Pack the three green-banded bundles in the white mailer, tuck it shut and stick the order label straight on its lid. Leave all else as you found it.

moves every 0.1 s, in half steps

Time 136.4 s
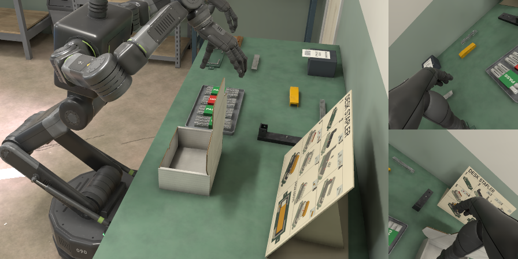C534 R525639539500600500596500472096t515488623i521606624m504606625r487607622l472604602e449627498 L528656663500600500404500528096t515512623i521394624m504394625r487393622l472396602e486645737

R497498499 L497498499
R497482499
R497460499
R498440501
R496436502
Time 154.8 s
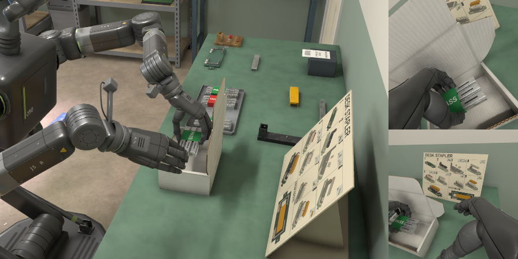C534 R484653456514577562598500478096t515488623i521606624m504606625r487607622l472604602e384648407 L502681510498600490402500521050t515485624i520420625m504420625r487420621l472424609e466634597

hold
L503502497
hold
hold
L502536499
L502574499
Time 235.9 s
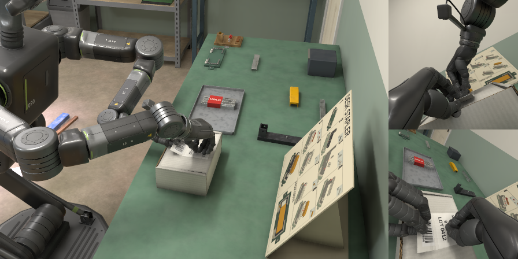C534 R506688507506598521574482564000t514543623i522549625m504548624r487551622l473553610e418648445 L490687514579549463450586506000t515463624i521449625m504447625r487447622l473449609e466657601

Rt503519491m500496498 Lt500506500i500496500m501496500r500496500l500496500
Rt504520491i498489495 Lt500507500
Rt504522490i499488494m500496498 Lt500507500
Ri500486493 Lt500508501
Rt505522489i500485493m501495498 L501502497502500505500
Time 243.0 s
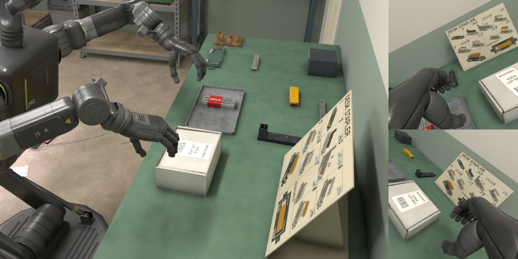C534 R480659467514597520597482519050t515515624i521580625m504579626r488580622l473582609e380635423 L499660563518593468406526523060t515491624i521415626m504415625r488415622l473413609e449638659

hold
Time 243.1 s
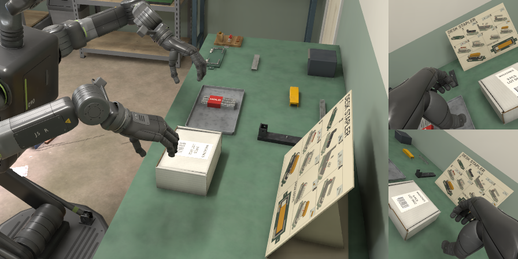C534 R480659467514597520597482519050t515515624i521580625m504579626r488580622l473582609e380635423 L499660563518593468406526523060t515491624i521415626m504415625r488415622l473413609e449638659

hold
hold
hold
hold
hold
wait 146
done
